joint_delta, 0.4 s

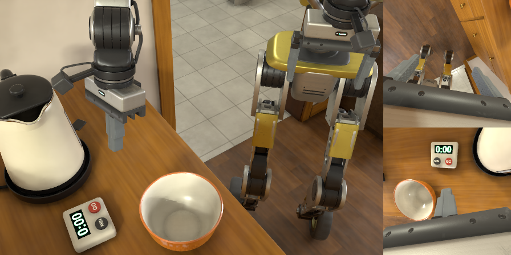R joints -36 128 20 92 -66 54 -126, 500 -407 155, 27 -3 -96, -56 -81 -14, 0. L joints 110 6 -86 97 -69 93 -88, 337 -52 229, 0 0 -100, 0 -100 0, 110. Torso joints 416. Camera 929 -184 675, -68 -13 -72, -19 98 0

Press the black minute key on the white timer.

R379571507407489373673500 L500501500500500500499500
